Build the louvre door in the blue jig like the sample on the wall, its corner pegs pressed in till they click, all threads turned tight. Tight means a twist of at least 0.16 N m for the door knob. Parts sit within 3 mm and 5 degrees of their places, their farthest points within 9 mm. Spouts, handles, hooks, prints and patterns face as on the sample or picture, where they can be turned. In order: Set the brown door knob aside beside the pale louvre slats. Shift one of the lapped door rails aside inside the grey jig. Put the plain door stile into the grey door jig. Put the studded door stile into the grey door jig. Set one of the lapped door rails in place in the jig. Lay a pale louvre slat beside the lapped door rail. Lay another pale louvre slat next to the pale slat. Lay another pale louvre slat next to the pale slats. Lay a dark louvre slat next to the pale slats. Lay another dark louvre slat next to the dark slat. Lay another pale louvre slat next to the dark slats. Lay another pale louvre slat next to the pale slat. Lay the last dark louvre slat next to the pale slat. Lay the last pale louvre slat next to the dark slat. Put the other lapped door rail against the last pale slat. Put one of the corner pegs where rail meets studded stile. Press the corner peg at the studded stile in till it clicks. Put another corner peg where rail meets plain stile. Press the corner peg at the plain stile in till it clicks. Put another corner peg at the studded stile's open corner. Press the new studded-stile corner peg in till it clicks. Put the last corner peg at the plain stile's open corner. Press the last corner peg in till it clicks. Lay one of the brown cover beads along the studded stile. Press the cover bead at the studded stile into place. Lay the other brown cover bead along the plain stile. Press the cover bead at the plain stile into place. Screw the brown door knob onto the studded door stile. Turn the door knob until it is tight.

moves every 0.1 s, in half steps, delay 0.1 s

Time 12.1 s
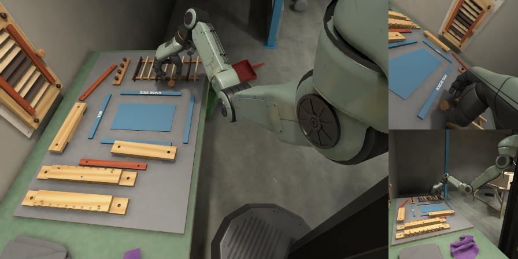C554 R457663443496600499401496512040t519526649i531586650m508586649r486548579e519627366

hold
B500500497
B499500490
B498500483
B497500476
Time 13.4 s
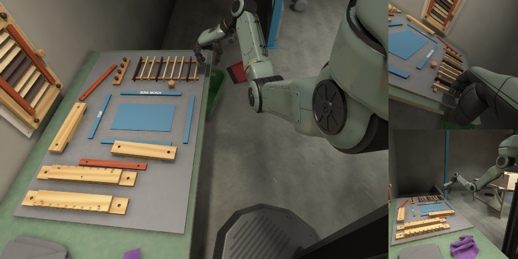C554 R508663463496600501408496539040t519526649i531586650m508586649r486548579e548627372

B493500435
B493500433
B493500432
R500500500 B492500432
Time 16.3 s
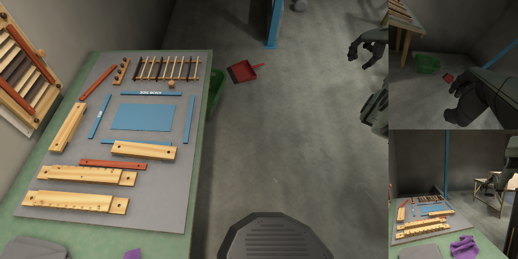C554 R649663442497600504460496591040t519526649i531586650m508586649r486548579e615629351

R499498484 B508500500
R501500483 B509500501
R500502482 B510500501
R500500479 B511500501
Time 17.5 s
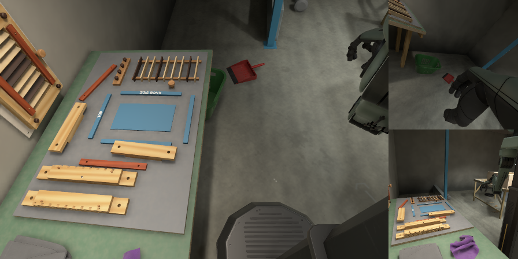C554 R649663443497600504459496591040t519526649i531586650m508586649r486548579e612637357

R500500467 B517500500
R499500469 B516500501
R498500467 B516500501
R499500466 B517500500
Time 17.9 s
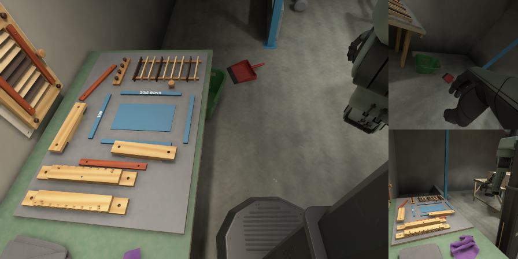C554 R649663443497600504459496591040t519526649i531586650m508586649r486548579e610640360

R500500467 B517500500
R500502470 B516500500
R500500470 B515500500
R499500469 B515500500
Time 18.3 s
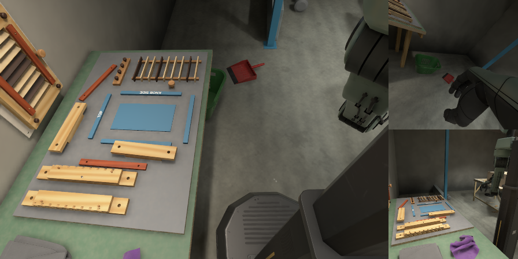C554 R649663443497600504459496591040t519526649i531586650m508586649r486548579e609642363

R500500470 B514500500
R500500473 B514500500
R500500476 B513500500
R498500477 B512500500
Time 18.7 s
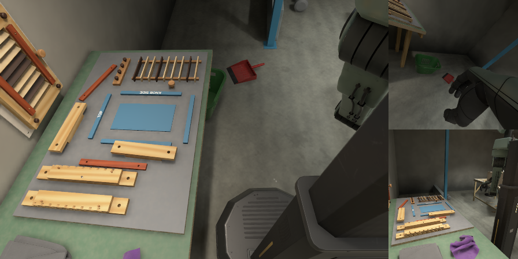C554 R649663443497600504459496591040t519526649i531586650m508586649r486548579e608644366

R500498479 B511500500
R500498479 B510500500
R500500482 B509500500
R499502484 B508500500
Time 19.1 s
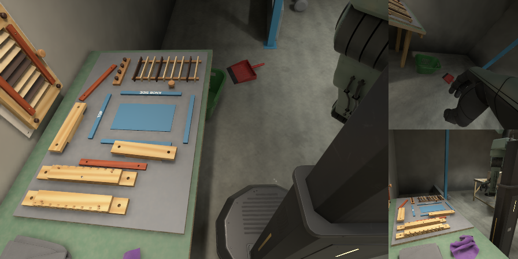C554 R649663443497600504459496591040t519526649i531586650m508586649r486548579e607645368

R499500487 B507500500
R499500490 B505500500
R500500492 B504500500
B503500500
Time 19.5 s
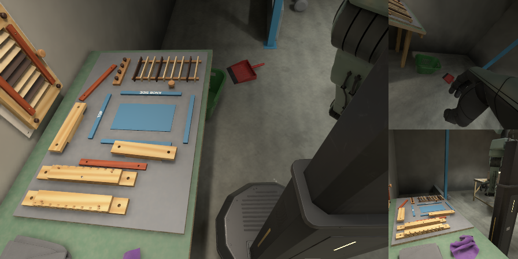C554 R648663444497600503459496591040t519526649i531586650m508586649r486548579e607646369

R500498497
hold
hold
hold
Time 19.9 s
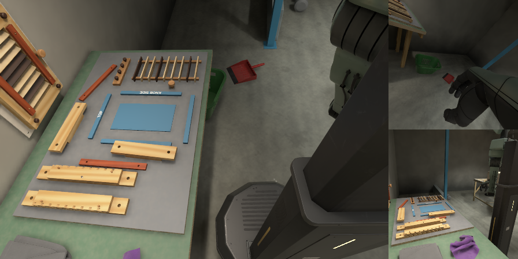C554 R649663444497600503459496591040t519526649i531586650m508586649r486548579e607646369

hold
Re497494497
R500502500
Re493486495
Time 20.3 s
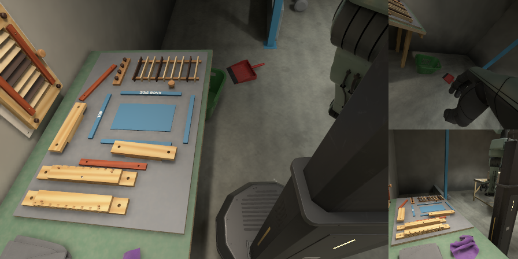C554 R649663444497600503459496591040t519526649i531586650m508586649r486548579e607645369

Re492482494
Re490476492
Re490476492
Re490472492
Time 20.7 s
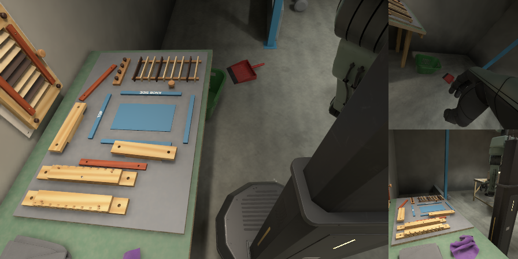C554 R649663444497600503459496591040t519526649i531586650m508586649r486548579e605640368

Re490470492
Re489468491
Re489466491
Re490464492
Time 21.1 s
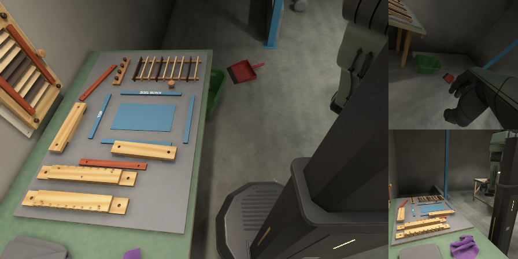C554 R649663444497600503459496591040t519526649i531586650m508586649r486548579e603633366

Re490464492
Re492464494
Re492464494
Re492464494
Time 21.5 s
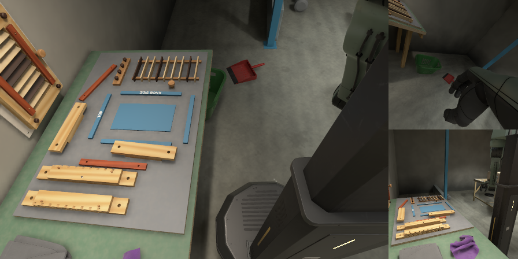C554 R649663444497600503459496591040t519526649i531586650m508586649r486548579e601625365

Re493464495
Re493464495
Re495462497
R500498500e495460497
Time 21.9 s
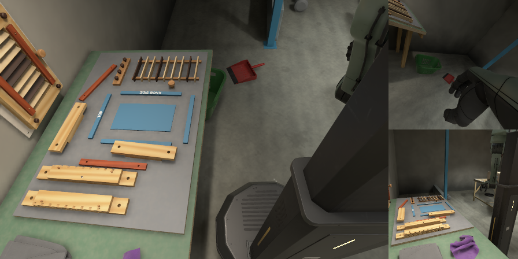C554 R649663444497600503459496591040t519526649i531586650m508586649r486548579e600617364

Re497466497
Re497474497
Re499480499
R500498500e499482499
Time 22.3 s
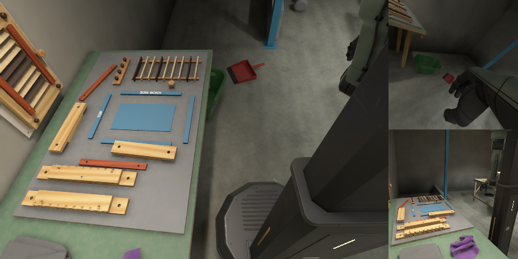C554 R649663443497600503459496591040t519526649i531586650m508586649r486548579e599610364

Re499488499
R500498500
hold
hold
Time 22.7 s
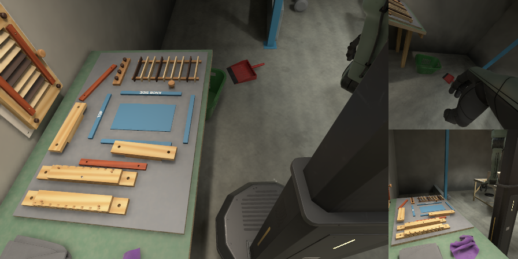C554 R649663443497600503459496591040t519526649i531586650m508586649r486548579e599609363

R481488493500494500500t500496500i500504500m500504501
R456478483500486500500t500493500i500507500m500507501
R426480472500474500500t500492500i500508500m500508500
R404488462500466500500m500506500
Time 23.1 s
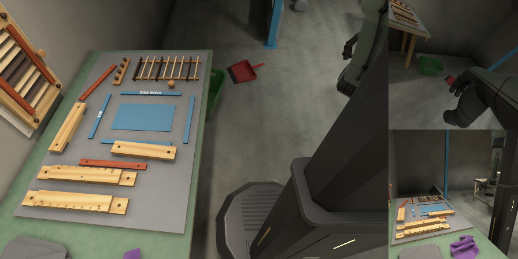C554 R640659440497600503450496586052t519521649i531592650m508592650r486548579e594611361

R393496459500464500500
R392498457500462500500
R390500456499462501500
R389500457499462501500
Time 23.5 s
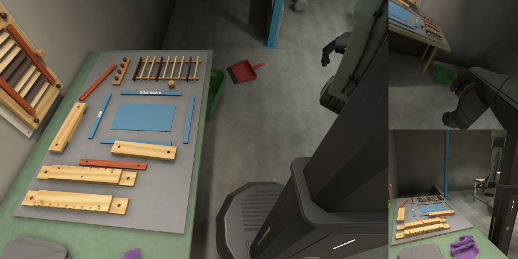C554 R616659431498600503428496569057t519518649i531594650m508595650r486548580e582615353

R389500457499460501500
R389500457499460501500
R389500457499462501500
R390500456500462503500
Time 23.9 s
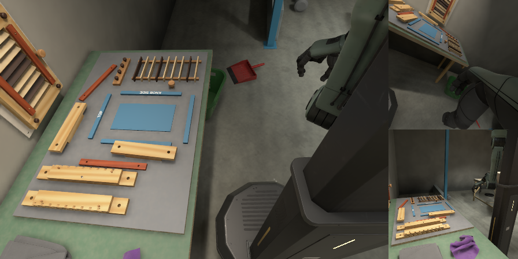C554 R592659421498600501411498545057t519518649i531594650m508595650r486548580e572616344

R390500456500462503500
R389498457499462501500
R389498457499462501500
R390500459500462503500
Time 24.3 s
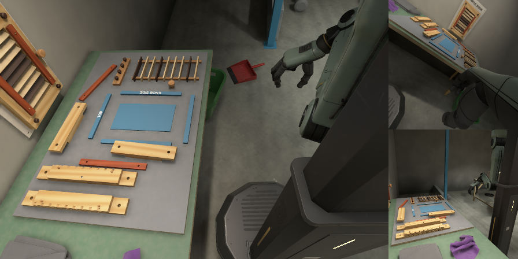C554 R568658412498600500402498518057t519518649i531594650m508595650r486548580e566616333

R396500459498464504500
R400500461498466504500
R403500464500466503500
R406500464500468503500
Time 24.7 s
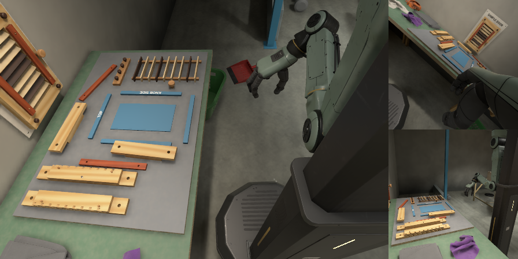C554 R546658403498600499400498491057t519518649i531594650m508595650r486548580e568615327

R408500464500468503500
R410500465500468503500
R410498468500470503500
R408498467500470503500
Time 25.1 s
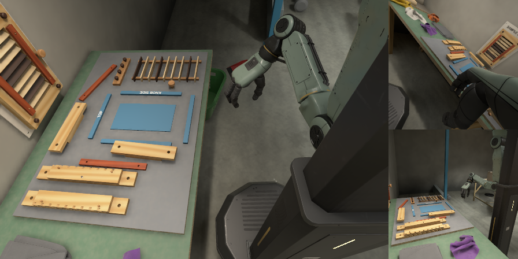C554 R526658395499600499405499468057t519518649i531594650m508595650r486548580e572615328

R408500464498468504500
R407500465498468504500
R404498465500468503500
R401498462500468503500
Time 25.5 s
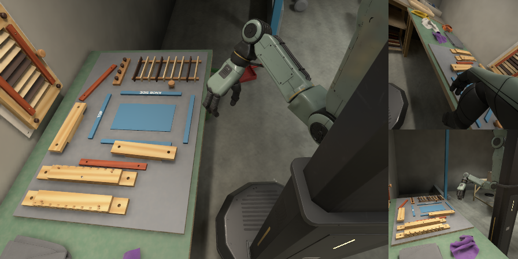C554 R506658387499600499416499446057t519518649i531594650m508595650r486548580e572616336

R395500460498466504500
R390500459498462504500
R388498459500462503500
R386498457499462501500
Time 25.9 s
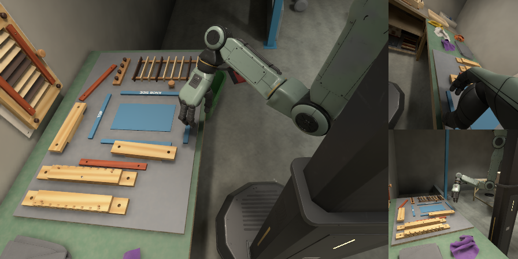C554 R483658378499600499434499425057t519518649i531594650m508595650r486548580e561616348

R388498456499462501500
R389498457500462503500
R386498457498462504500
R389500457497464503500
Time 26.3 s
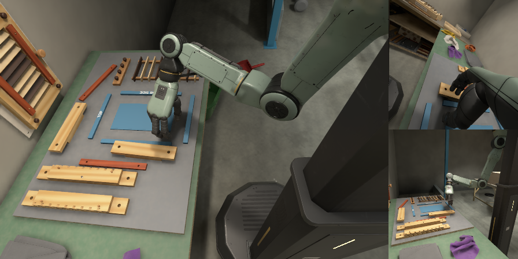C554 R458658369500600499458499409057t519518649i531594650m508595650r486548580e540611357

R401506462499468501500
R413514466500470503500
R433524474500478503500
R457532485500486503500
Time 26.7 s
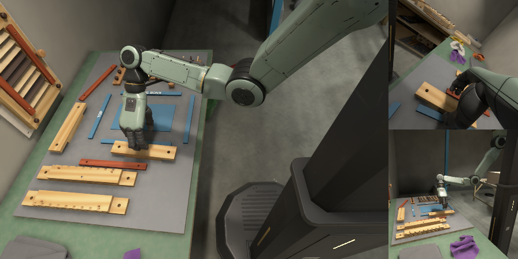C554 R440661361501600498479498402057t519518649i531594650m508595650r486548580e520601361

R478528493500492503500
R492512497
hold
hold
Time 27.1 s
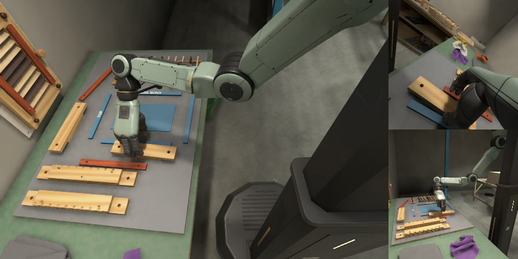C554 R437665360500600498482498402057t519518649i531594650m508595650r486548580e517599361

R500504500
R497518494
R496532487
R499538490
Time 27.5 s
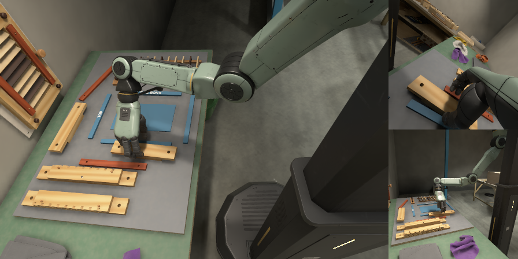C554 R437669359500600498482498402057t519518649i531594650m508595650r486548580e516599361

R500536497500498500500
R500522500
R500506500500500500500
hold
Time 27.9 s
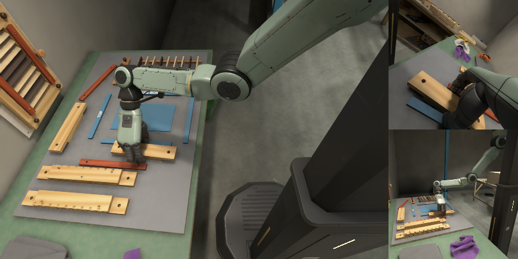C554 R436674358500600498483498401057t519518649i531594650m508595650r486548580e515598361

hold
Rt500503500i500498500m500498500
Rt500507500i500495500m500495500
Rm500495500
Ri500495500m500495500
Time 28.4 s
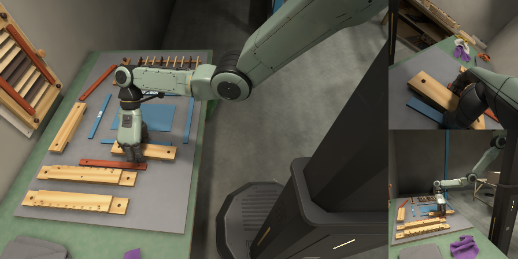C554 R436674358500600498483498401049t519523649i531590650m508591650r486548580e515598361

Rt500498500i500499500m500495500
Rt501504499i499498499m500498499
Rt501515498i499494499m500495498r500501497
Rt502525495i499489498m499491497r500500496
R500496500t502526494i499488498m499489497
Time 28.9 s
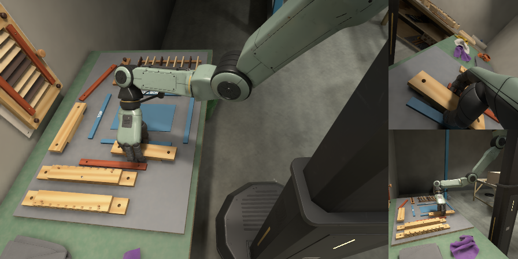C554 R437674358500600498483498401046t519524649i531589650m508589650r486549578e515598361

R500472500t502525494i499486498m499487497r500500497
R501444499500502500500r500500497
R506430492500510500500r500500497
R511428482500520500500r500501497
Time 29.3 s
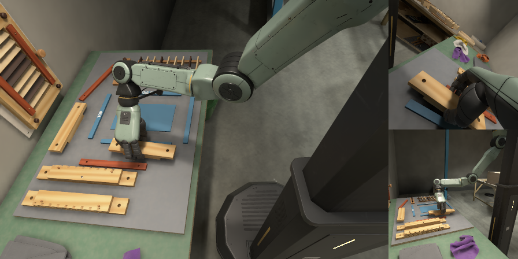C554 R437666358500600498481498402044t519525649i531588650m508588650r486549574e519601360

R516442473500530500500r500501497
R522466462499544499500
R525488453499554499500r500501497
R528498451500560500500
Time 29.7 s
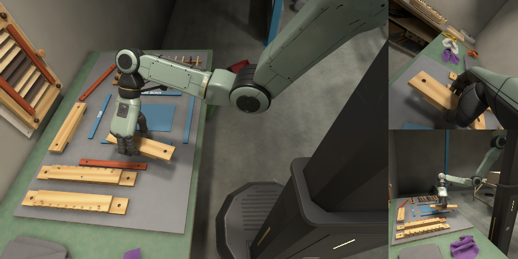C554 R440656351499600498455498411044t519525649i531588650m508588650r486549570e533609353

R530500449500560500500
R530502449499560501500r500502498
R528502451499560501500
R527502452500558500500
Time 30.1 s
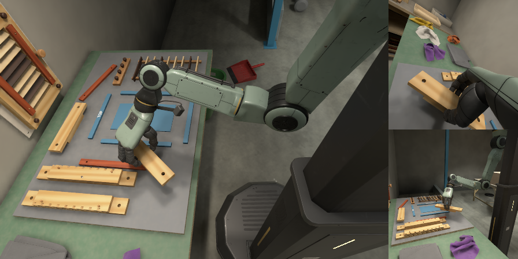C554 R447656340499600499420498440044t519525649i531588650m508588650r486551568e553615344

R525510453500554500500
R524536457499550501500
R519558464499542501500
R511562479500524500500
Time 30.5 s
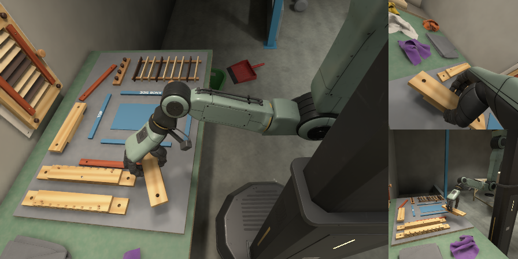C554 R452661331498600499403498476044t519525649i531588650m508588650r486552567e567616340

R503556495
R500532500
R501510501
hold
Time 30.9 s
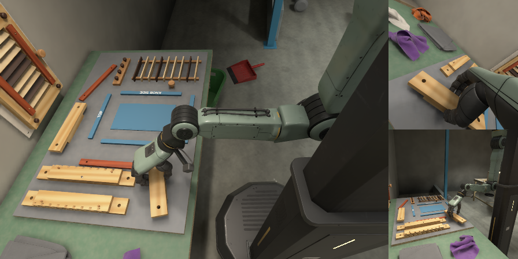C554 R453670329498600500401498483044t519525649i531588650m508588650r486552567e569616340

hold
R501498501499498501500
R503500503496498501500
R504506502
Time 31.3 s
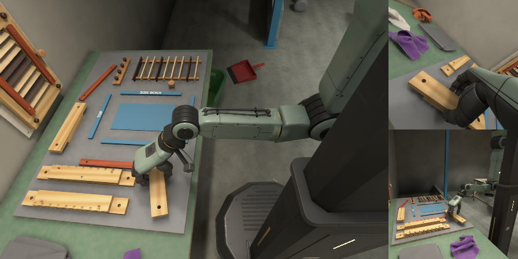C554 R453670329498600499402497482044t519525649i531588650m508588650r486552567e569616340

R504514502
R500514500
R500510500
R500506500
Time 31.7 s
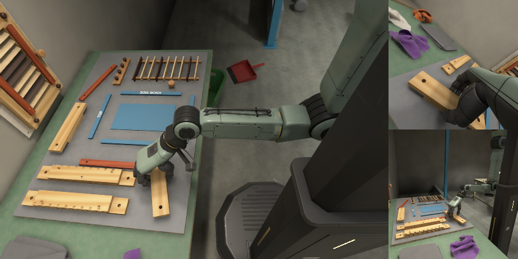C554 R453673330498600498402497482044t519525649i531588650m508588650r486552567e569616340

R500504500t501525494m500488496
hold
hold
Rt501519496i499490498m500491497
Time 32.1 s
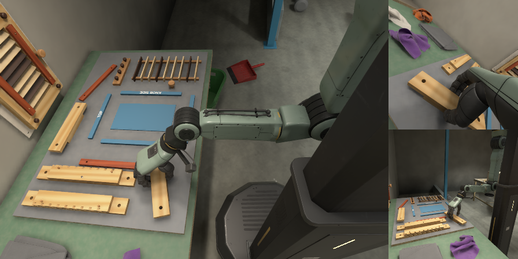C554 R453674330498600498402497482044t519525649i531588650m508588650r486552567e569616340

Rt500506499i500497499m500497499
Rt501500500i500501500m499500500
Rt500499500
Ri500501500m500501500
Rt500499500i500501500
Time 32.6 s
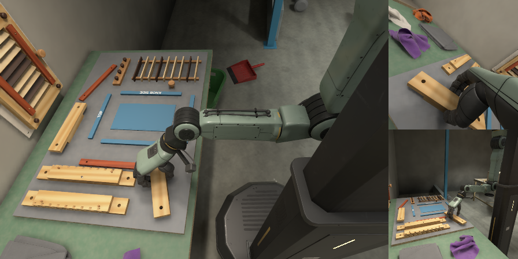C554 R453674330498600498402497482048t519523649i531590650m508590650r486552567e569616340

Rt500498500i500503500m500503500
Rt501494500i500505500m500506500r500498504
Rm500505500r500497507
Rt501497500i500502500m500502500r500497509
R500498500r500498507
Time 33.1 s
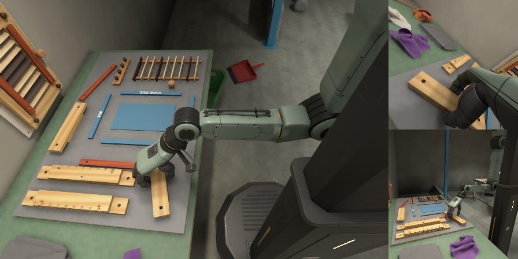C554 R453674330498600498402497482059t519518649i531595650m508596650r486549572e569616340

R500478500r500499505
R500456500r500500503
R501450499r500500502
R501454499
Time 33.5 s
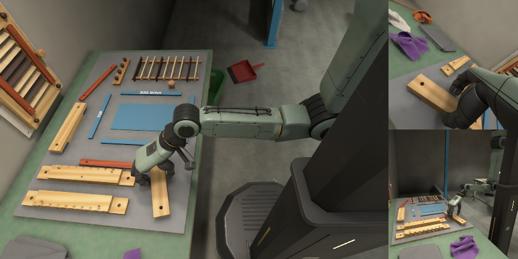C554 R453668330497600498402497482058t520517649i531595650m508595650r486548579e569616340

R500474500r500500501
R500492500
hold
hold
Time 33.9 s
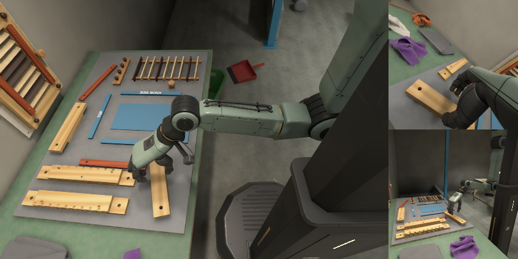C554 R453663329498600498402497482058t520517649i531595650m508595650r486548580e569616340

B501500500
B506500494
B514500487
B516500484
hold
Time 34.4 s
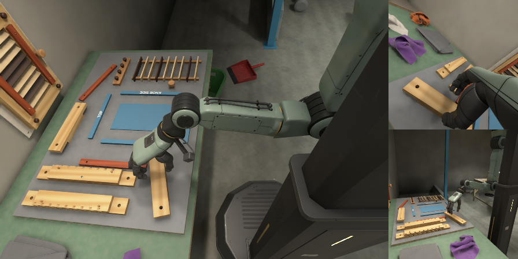C554 R454663335498600498401497484058t520517649i531595650m508595650r486548580e570616345

hold
hold
hold
hold
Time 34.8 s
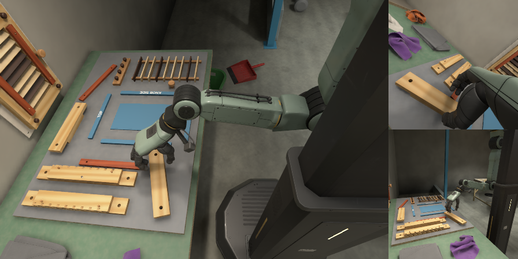C554 R454663338498600498401497485058t520517649i531595650m508595650r486548580e570616345

hold
hold
hold
hold
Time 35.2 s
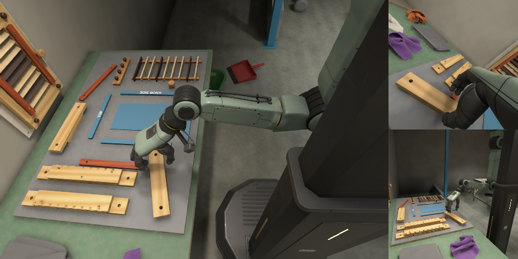C554 R454663339498600498401497485058t520517649i531595650m508595650r486548580e570616345

R500500500
R501500504 B500500501
B500500502
R500500503 B500500503
